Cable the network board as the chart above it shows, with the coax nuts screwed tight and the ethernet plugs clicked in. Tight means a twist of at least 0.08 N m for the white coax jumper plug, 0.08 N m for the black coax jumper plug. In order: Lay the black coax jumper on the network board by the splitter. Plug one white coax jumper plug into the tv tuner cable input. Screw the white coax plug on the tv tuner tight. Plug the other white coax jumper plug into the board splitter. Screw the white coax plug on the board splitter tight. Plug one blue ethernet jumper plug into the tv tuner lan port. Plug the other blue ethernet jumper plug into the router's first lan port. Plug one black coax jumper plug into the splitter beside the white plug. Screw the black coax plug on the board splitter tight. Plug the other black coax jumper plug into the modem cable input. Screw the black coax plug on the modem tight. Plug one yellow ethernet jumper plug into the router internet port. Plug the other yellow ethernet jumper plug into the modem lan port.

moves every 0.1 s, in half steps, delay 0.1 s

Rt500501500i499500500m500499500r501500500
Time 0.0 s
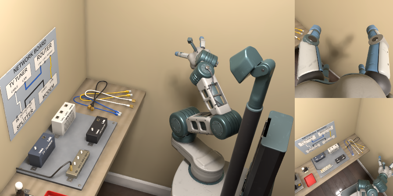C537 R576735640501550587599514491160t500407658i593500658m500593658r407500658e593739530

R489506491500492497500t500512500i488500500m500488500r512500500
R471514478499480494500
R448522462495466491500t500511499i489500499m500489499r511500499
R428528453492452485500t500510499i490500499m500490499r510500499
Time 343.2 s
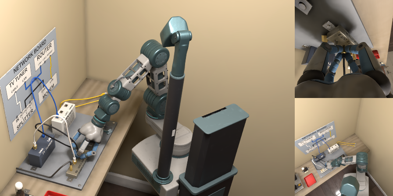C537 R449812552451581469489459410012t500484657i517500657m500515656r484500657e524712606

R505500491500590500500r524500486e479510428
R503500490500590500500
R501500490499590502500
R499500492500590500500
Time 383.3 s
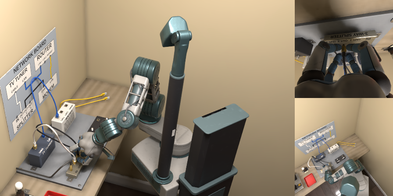C537 R449811551446581523419458459026t500478658i522500658m500522658r478500657e515716579

R516468490m500501500
R520462491
R519464493
R515470494
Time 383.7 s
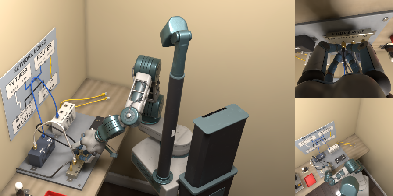C537 R453804549447581523419458459025t500478658i522500658m500522658r478500657e517714582

R511482496
R504492498
R500498500
hold
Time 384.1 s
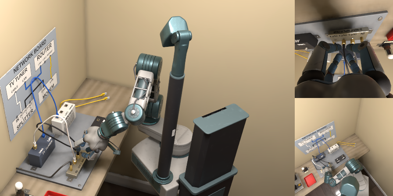C537 R455800549447581524419459459026t500478658i522500658m500522658r478500657e518713583

hold
hold
hold
R499496510498486496500t500501499i499500499m500498499
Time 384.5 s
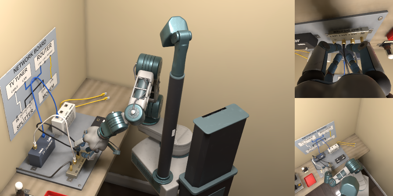C537 R455800549447581524419459459026t500478658i522500658m500522658r478500657e518713583

R501492521498470490500t500504498i494500497m500493497r505500498
R509482533494456482500t500501500i499500500m500499500r499500500
R513476534492446478500t500503499i496500498m500496498r504500498
R509482542492446472500t500505498i492500497m500492497r508500497
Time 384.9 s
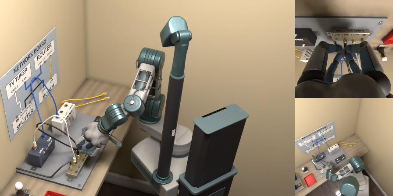C537 R455799551448584515424462448020t500480656i520500656m500519656r480500656e522711595

R502490548494450469500t500499501i501500501m500502501r500500501
R487490547493452471500
R476488545492454475500
R467490543491454477500
